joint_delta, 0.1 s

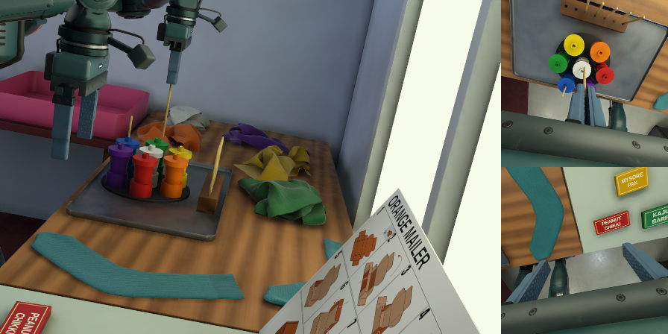R joints 94 79 -78 112 -83 105 -145, 378 -381 1033, 0 0 -100, 0 -100 0, 110. L joints 96 48 -79 108 99 -104 62, 428 202 1044, 0 0 -100, 2 -100 0, 4. Torso joints 376. Base. Camera 610 -1282 1292, 2 96 -27, 98 3 18

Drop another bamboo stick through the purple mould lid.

R499500499501499498500500 L503512509595535506588496 T501 B500500500
